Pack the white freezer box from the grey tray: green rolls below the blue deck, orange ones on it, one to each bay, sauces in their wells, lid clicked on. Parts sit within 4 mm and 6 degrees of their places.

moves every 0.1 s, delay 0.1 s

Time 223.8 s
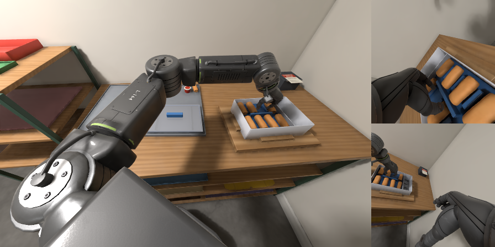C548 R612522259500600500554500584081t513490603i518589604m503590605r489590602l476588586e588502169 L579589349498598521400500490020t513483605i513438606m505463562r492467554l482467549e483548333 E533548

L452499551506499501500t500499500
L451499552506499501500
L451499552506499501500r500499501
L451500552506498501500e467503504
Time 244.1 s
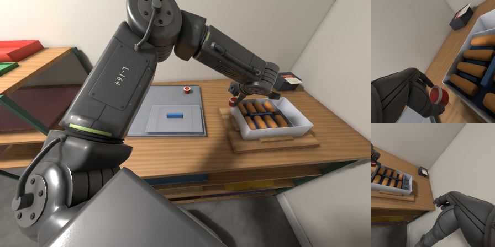C548 R612523259500600500554500584081t513490603i518589604m503590605r489590602l476588586e588503169 L553586357486598516478512403023t513486604i513437605m505463553r492465548l482466543e483518324 E533548

hold
hold
hold
hold
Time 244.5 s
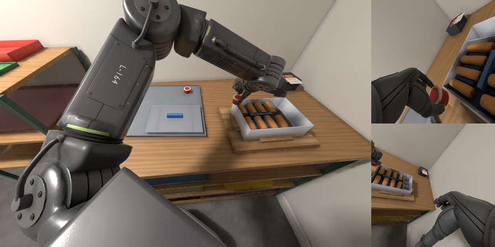C548 R612523259500600500554500584081t513490603i518589604m503590605r489590602l476588586e588503168 L555583356486598516473512405023t513486604i513437605m505463553r492465548l482466543e482517323 E533548

hold
hold
L498500500
L497500501
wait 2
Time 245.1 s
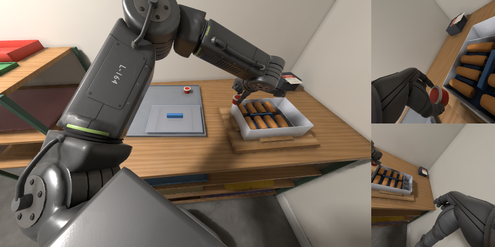C548 R612523259500600500554500584081t513490603i518589604m503590605r489590602l476588586e588503168 L555583356486598516473512405023t513486604i513437605m505463553r492465548l482466543e482517323 E533548

hold
hold
B503496500
B509488500
B517478500
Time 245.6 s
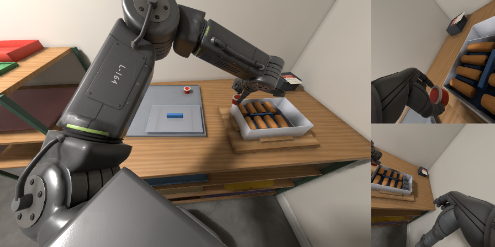C548 R613523259500600500554500584081t513490603i518589604m503590605r489590602l476588586e589503168 L555583356486598516473512405023t513486604i513437605m505463553r492465548l482466543e482517323 E533548

B525468500
L504501499 B531460500
B535455500
B538451500
